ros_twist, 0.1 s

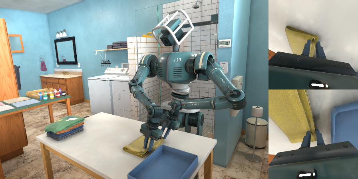R 504 68 876, 12 -20 -97, 2 98 -20, 19. L 343 69 879, 25 -34 -91, 9 94 -33, 20. Base. Camera 1231 593 1382, -76 -62 -20, -62 78 -5

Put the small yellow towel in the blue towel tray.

right_twist: {linear: {x: 0.004, y: 0.006, z: -0.001}, angular: {x: 0.00, y: 0.00, z: 0.00}}
right_gripper: {position: 0.019}
left_twist: {linear: {x: 0.000, y: 0.000, z: 0.000}, angular: {x: 0.00, y: 0.00, z: 0.00}}
left_gripper: {position: 0.020}
cmd_vel: {linear: {x: 0.000, y: 0.000}, angular: {z: 0.00}}
